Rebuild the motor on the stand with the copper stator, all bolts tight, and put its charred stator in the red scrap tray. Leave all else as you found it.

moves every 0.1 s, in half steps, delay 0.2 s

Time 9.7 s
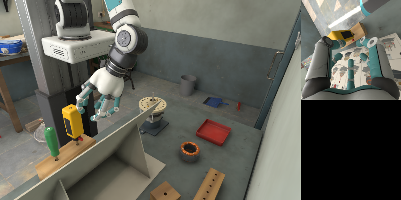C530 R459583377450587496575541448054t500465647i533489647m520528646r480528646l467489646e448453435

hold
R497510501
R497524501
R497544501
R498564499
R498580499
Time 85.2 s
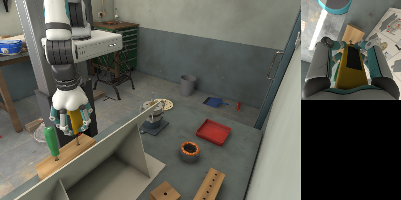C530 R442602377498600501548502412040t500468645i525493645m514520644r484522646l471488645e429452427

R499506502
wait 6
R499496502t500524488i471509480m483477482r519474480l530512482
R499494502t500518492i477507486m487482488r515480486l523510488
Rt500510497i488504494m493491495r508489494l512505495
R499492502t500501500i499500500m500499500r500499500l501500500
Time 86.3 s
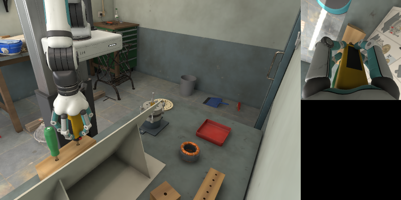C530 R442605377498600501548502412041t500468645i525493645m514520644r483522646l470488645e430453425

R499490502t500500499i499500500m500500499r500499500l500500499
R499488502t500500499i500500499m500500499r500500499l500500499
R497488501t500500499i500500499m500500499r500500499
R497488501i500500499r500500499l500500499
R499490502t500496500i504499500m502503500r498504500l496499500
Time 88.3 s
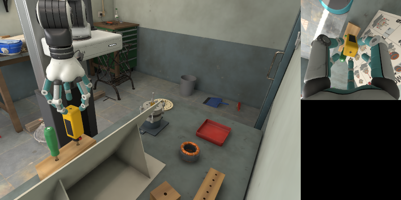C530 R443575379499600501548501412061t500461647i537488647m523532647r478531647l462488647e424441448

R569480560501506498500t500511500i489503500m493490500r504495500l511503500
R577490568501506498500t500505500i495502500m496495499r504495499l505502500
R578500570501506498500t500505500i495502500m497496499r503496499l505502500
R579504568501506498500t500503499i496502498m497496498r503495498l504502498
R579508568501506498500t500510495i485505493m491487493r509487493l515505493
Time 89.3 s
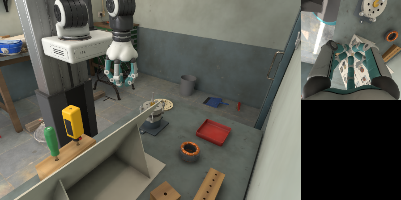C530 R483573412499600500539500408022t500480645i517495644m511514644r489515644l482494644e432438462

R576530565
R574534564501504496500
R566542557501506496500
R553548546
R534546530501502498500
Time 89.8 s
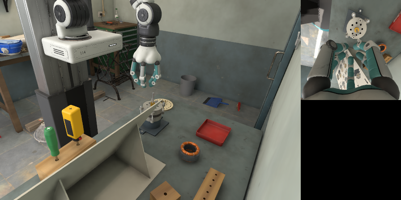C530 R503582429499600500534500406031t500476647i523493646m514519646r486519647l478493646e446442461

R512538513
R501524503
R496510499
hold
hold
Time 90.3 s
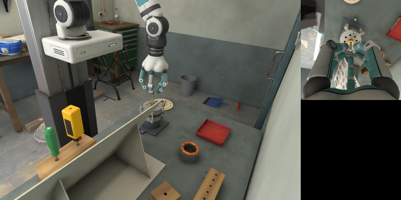C530 R508591433500600500533500406031t500476647i523493646m514519646r486519647l477493646e454446459

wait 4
R496498499
hold
R496498499
hold
hold
R496510499500502500500
R496524499
R496544499
R498558499
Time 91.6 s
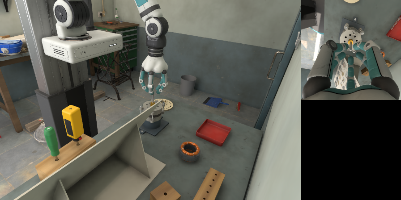C530 R508592433500600500532500405031t500476647i523493646m514519646r486519647l477493646e456447458

R496558499
R496546499t500502500i499500500m499499500r501499499l501500500
R496530500t500503499i497501499m498497499r503497498l503501499
R497520501t500508497i490503496m494491496r507491495l510503496
Rt500501500i501500500m499500500r500501500l499500500
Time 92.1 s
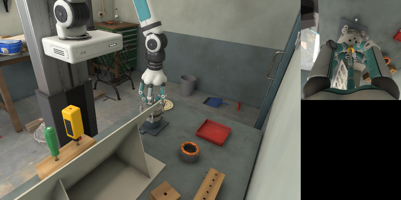C530 R508606433500600500532500405030t500477647i522493646m514518646r486518647l478493646e465454454

Ri502500501m501502501r498502501l498499501
R496498499m503504502
Rt500502500i499500501m499499501r501499501l501500501
Rt500504501i494502501m498497501r503496501l505502501
Ri496501501r502497501l508503501
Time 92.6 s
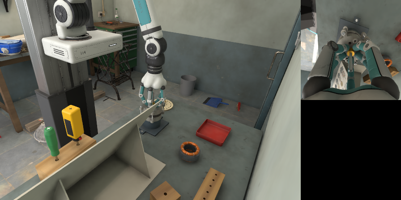C530 R508608433500600500532500405026t500480646i521493646m512517646r487517646l479493646e466455453

Rt500504500i495501500m497496500r503496500l504501500
Rt500501500l503501500
Rt500506496i491503495m495493495r505493495l508502495
Rt500512493i484506490m491487490r509487490l516505490
Rt500516490i479507485m487482485r512483486l521507485
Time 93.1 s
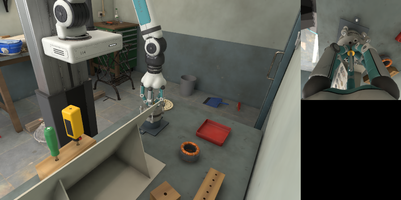C530 R508608433500600500532500405017t500483647i516495647m510513647r491513647l484495647e466455453

Ri480506486m488483487r511485488
Ri480506487l519506487
R498498499t500514492m490483487
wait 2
R498494499
R498492499
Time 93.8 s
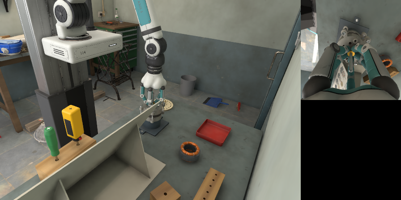C530 R508608433500600500532500405013t500485645i515496645m508513645r492511645l487495645e466455453

R498490499m491482488r510485489l518507488
R498488499
R498488499
R496490499
R496492499
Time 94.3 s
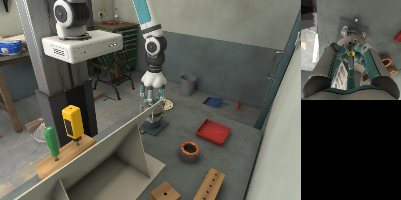C530 R508606433500600500532500405013t500485646i515495646m508512645r492511645l487495645e465454454

hold
hold
hold
R497486501501500498500
R497468501i479505487m491482488r509484489l518508488
R497440501
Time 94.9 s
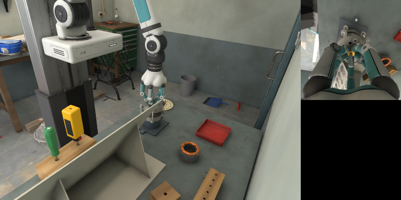C530 R508605433500600500533500405013t500485646i515495646m508512645r492511645l487495645e463453454

R497420501
R497410501
R499412502
R506434513
R515460527
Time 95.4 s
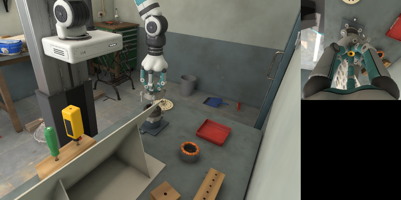C530 R508585433501600500532500405013t500485646i515495646m509512645r492511645l486496645e449443461

R531492548
R547514563502500501500
R559534565
R565544559i479506486m491482488r508484490l518506488
R570554548503502499500
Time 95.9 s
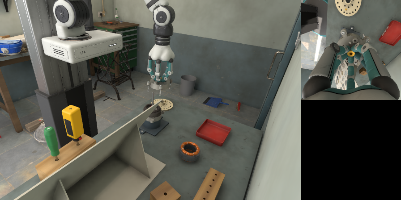C530 R519584446500600500532500405013t500485646i515495646m509512645r492511645l486496645e454445466

R575558535
R576562520
R575566511
R574568502
R570570495501502498500
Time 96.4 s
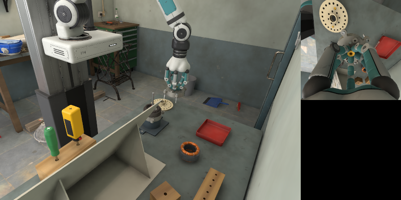C530 R539601455500600501532501405013t500485646i515495646m509512645r492511645l487495645e476459466

R559570490
R547568490
R524554492
R506534496
R499514497
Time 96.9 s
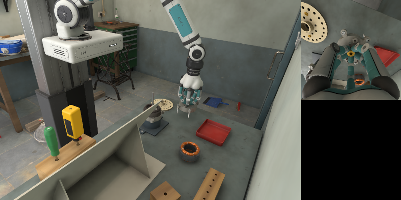C530 R554620453500600501531502405013t500485646i515495646m509512645r492511645l487495645e490478464

hold
hold
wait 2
R496502499
R496510499502500501500
R496516499
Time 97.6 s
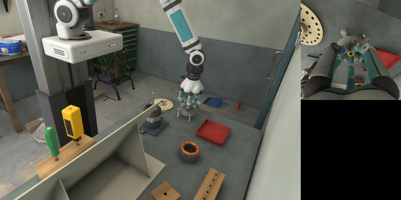C530 R554622453500600501531501405013t500485646i515495646m509512645r492511645l487495645e491479464

R498516499
R496516499
R496516499
R498516499t500515491m492482488r507484489
R498514499
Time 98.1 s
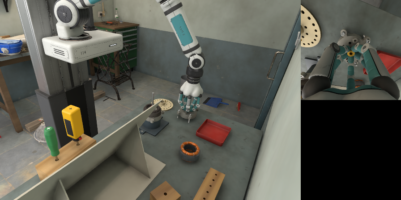C530 R554627453500600502531502405013t500485646i515495646m509512645r492511645l487495645e493483463

hold
hold
hold
hold
Rm492483489r506486490l516507489
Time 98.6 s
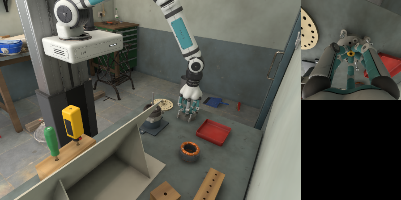C530 R554630453500600502531502405013t500485646i515495646m509512645r492510645l487495645e494485463

Rt500510495i485504491m495488493r504490494l512505493
Rt500504498i495502497m498496498r502496498l504502498
Rt500499500i501500500m501500500r500500501l500499500
Rr499500500
Rt500499499m500500499r499500499l500500499
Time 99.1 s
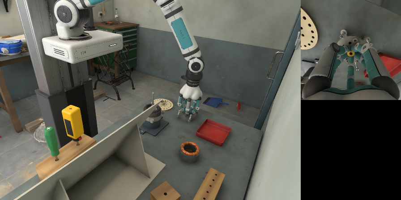C530 R554629453500600502531502405015t500484646i515495646m509512646r492511645l486495646e494485463

Ri500500499m500500499r499500499l499500499
Rt500498499i502499499m502502499r498502499l497499499
Rt500494500i506498500m504505500r496506500l493498500
Rt500494501m504506501r496506501
Rt500496501m503504501l495499501
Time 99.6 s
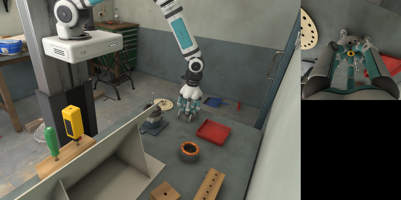C530 R554629453500600502531502405022t500480645i518494645m512515645r489514645l482494645e494485463

Rm501502501r498503501
Rl499500501
Rr498502502
Rr498502501
Rr498503501
Rr498503501
R496496500
R496486500r498502502
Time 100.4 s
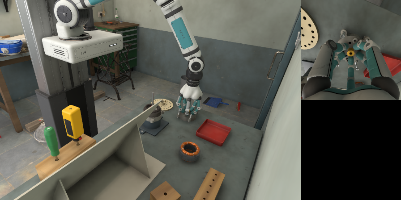C530 R554629453500600502531502405031t500476646i523492646m514519646r487519646l477493647e494485463

R496470499t500501500i499500500m499499500r499500501l502501500
R496444499t500505500i496501500m497497500r503496500l505502500
R491426496m497496500r504495499
R473418488t500502500i498501500m499499500r502497499l501500500
R450420479t500507497i491503496m494492495r507490495l510503495
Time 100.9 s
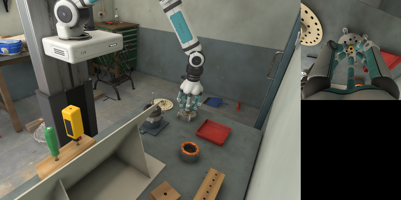C530 R554619453500600502531502405026t500480646i520493646m512517647r488518647l481494647e490477464

R434422471499502502500t500501500i500501500m499499500r501498500l501500500
R427426468t500502499i497501498m498497498r502497498l504501498
R421432466t500507497i490503495m494492495r505492495l510503495
R419436465498500499500t500498501i501499501m502502501r498502501l497499501
R416438462i504499503m503504503r497504503
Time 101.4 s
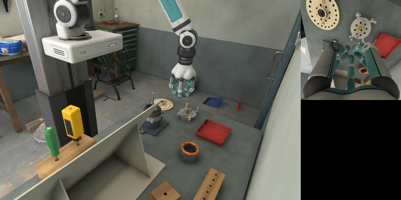C530 R537599446500600502530502405013t500485645i514495644m508511643r492511644l487496644e473458462

R414442461
R414448461499500502500
R417458464l499500501
R434480471
R452500480
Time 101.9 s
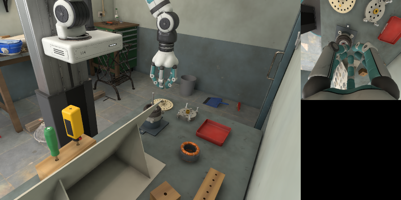C530 R515585436501600501530501405021t500481646i518494646m511515646r489515647l482494646e453445462

R475516488
R489522496
R496516499
hold
hold
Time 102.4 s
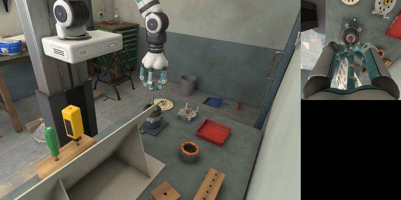C530 R508588433500600501530501405021t500481647i518494646m511515646r489515647l482494647e452445460

hold
hold
hold
R496512499497500501500
R496526499
R496536500
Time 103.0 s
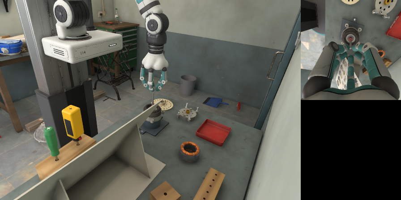C530 R508588433500600500530500405021t500481647i518494646m511515646r489515647l482494647e453445460

R496538499
R496532499
R496522499
R496510500
hold
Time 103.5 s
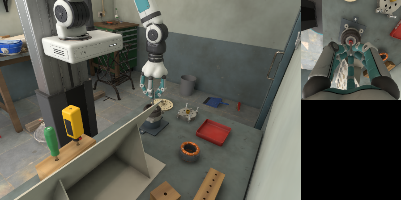C530 R508597433499600500530500405021t500481647i518494646m511515646r489515647l482494647e459449457

hold
R498498499t500502500i499500500m499499500r501499500l502501500
Rt500505500i496501500m497496500r503496500l505502500
hold
Rt500505500i495502500m497496500r503496500l505502500
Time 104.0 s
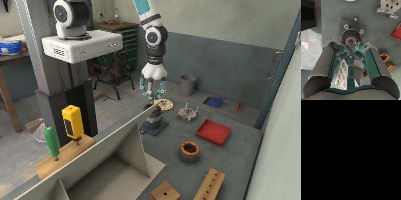C530 R508598433500600499530500405019t500483647i517494647m510514647r490514647l484495647e459449457

Rt500505500i495502500m497496500r503496500l505502500
Rt500505500i495502500m497496500r503496500l505501500
Rt500505500i495502500m497496500r503495500l506502500
Rt500506499i494502499m496495499r504494500l508502501
Rt500501499i492502501m496494501r505493501l508502501
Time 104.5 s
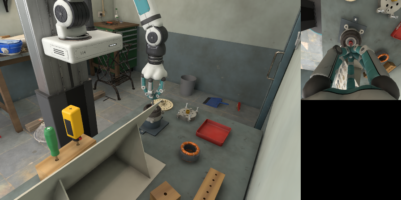C530 R508598433500600499530500405007t500489647i512497648m507510648r493509648l489497648e459449457

Rt500505497i492502497m496494496r505494495l508503494
Rt500512493i485505488m490487488r511486486l518506485
Rt500518488i476508479m486480480r515480478l525509477
Rt500518488i475509479m485479480r516478478l527509477
Rt500517489i476508482m486479482r515478480l526507480
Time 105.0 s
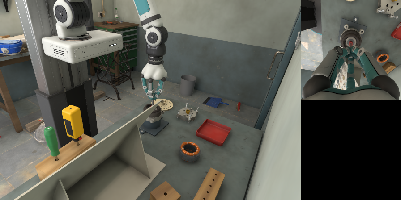C530 R508599433499600500530500405002t500491646i509497647m505508647r495508648l492498648e459449457

Rt500516490r515478481
hold
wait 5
R498486499
R498476499
R496458500
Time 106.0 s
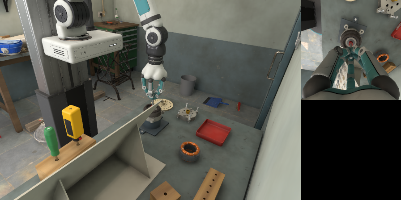C530 R508598433499600500530500405002t500492646i509497647m505508647r495507647l492498647e459449457

R496440500
R498422499
R499416497
R500424494
R502438488
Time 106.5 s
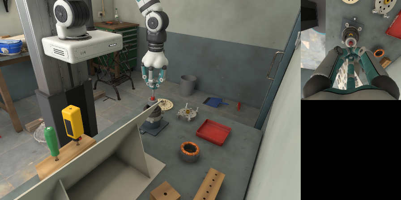C530 R508582433500600499530499405002t500492646i509497647m505508647r495507647l492498647e447442462

R513452471
R522462453
R527470433i477509482l526506480
R530474420
R531480413
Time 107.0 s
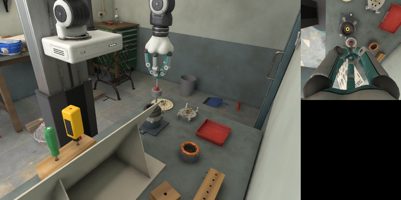C530 R513570423500600500530500405002t500492646i509497647m505508647r495507647l492498647e445441462

R529484411
R524488409
R520492407
R516494408
R514496407
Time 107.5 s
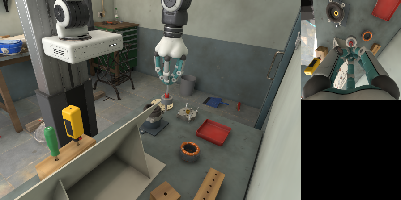C530 R521566399499600500530500405002t500492646i509498647m505508647r495507647l492498647e453448450

R510498405
R506502406
R501504406
R497506405
R493508405t500515491m487478482r515478480
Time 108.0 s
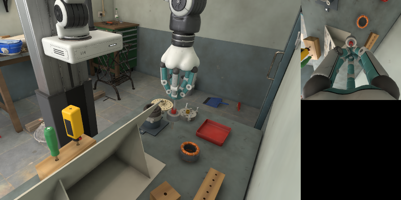C530 R524567373499600500530500405002t500492646i509498647m505508647r495507647l492498647e458458436

R490512408
R487516410
R484522413
R482530418
R480534428
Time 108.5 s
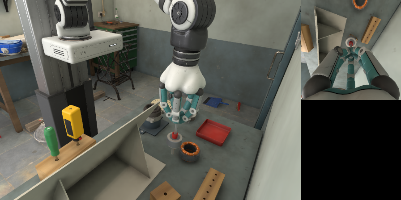C530 R521572348499600500530500405002t500491646i509497647m505508647r495507647l492497647e461472422

R485538449
R490536470
R495528490
R498516499
R499512502
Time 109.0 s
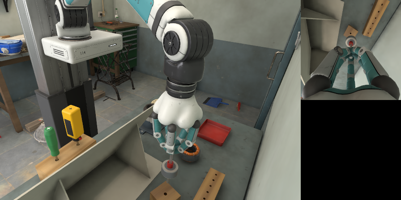C530 R518582336500600500530500405002t500491646i509497647m505508647r495507647l492497647e462484414

R499510502
R497510501
R497510501
R497510503
R499510504
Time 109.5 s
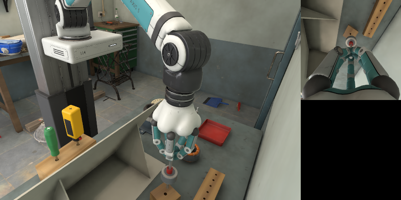C530 R518586336500600500530500405002t500491646i509497647m505508647r495507647l492497647e462485413

R499510502
R499508502
hold
hold
hold
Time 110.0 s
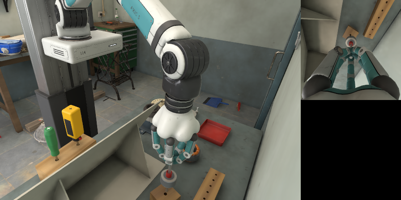C530 R518589336500600500530500405002t500491646i509497647m505508647r495507647l492497647e463487412

R497496501
hold
hold
hold
hold
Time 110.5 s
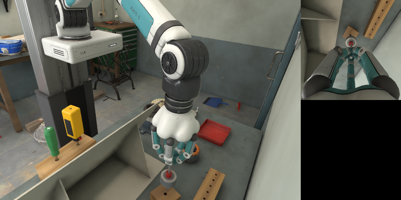C530 R518589336500600500530500405002t500491646i509497647m505508647r495507647l492497647e463487412

hold
R499496504
hold
R499496504
hold
Rr514478481l526507480
hold
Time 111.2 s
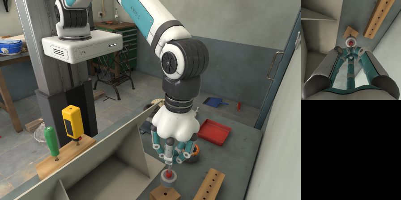C530 R518589336500600500530500405002t500491646i509497647m505508647r495507647l492497647e463487413

R499502504
R499506504
R497508503
R497508503
R496508505
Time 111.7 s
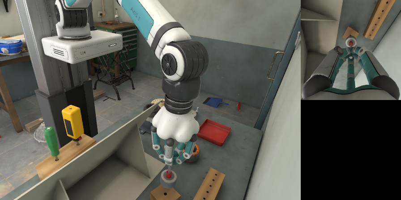C530 R518591336500600500530500405002t500491646i509497647m505508647r495507647l492497647e463487412

R498508506
R499506504
R497504503
R497506503
R497508501
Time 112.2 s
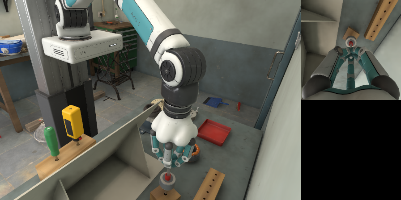C530 R518594337500600500530500405002t500491646i509497647m505508647r495507647l492497647e463488412

R499506502
hold
hold
hold
R497502501
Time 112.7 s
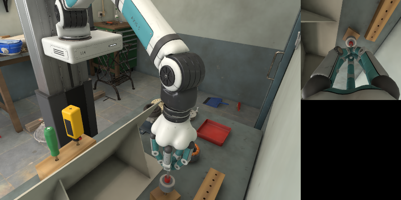C530 R518596337500600500530500405002t500491646i509497647m505508647r495507647l492497647e464489412

R498512499
R498522499
R498528499
R497524501
R499516504
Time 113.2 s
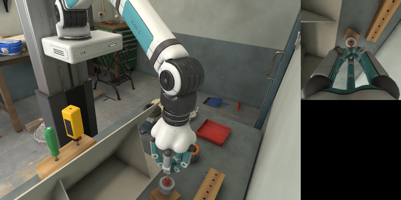C530 R518600337500600500530500405002t500491646i509497647m505508647r495507647l492497647e464492411

R499504502
hold
hold
Rt500511494i482507487m491483488r511483487l521506486
Rt500504498i493503496m497494496r504494496l507502496
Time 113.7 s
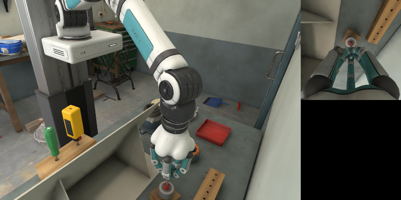C530 R518603337500600500530500405003t500491647i509497647m506508647r495507647l492497648e465493410

Rt500499500i501500500m500501500r500501500l499500500
hold
Rm500500499r500500499l500500499
Rt500499499i500500499m501500499r500500499l500500499
Rt500497499i502499499m502502499r498502499l498499499
Rt500493500i506498499m504505500r496505499l493497499
Rt500491500i509497499m505507500r494507499l491496499
Rt500494500i506498500m504504500r496505500l493498500
Rt500498500m502502500l497499500
